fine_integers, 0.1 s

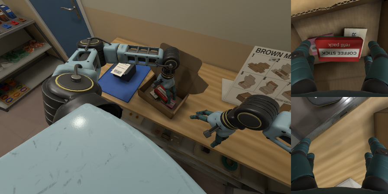R 384 -21 959, 3 13 -99, 23 96 13, 112, tips 18 -66 131, 19 66 131, -19 66 131, -19 -66 131. L 416 241 926, 0 0 -100, 10 99 0, 112, tips 18 66 131, 19 -66 131, -19 -66 131, -19 65 132. Base. Head 47 57. Camera 102 52 1427, 37 39 -84, 73 -69 0
38382,-2116,95939,3723,30968,2076,11170,1846,-6587,13122,1857,6606,13089,-1857,6623,13089,-1857,-6635,13087,41603,24140,92559,-1625,-31360,13,11170,1841,6560,13101,1857,-6569,13114,-1857,-6556,13114,-1857,6530,13152,0,0,0,8149,10003

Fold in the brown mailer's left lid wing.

38355,-2112,95950,3722,30964,2079,11138,1848,-6582,13126,1857,6597,13096,-1857,6614,13096,-1857,-6627,13094,41636,24144,96090,-1612,-31353,7,11170,1841,6544,13107,1857,-6549,13121,-1857,-6634,13117,-1857,6581,13156,-1,24,-3,8140,10003
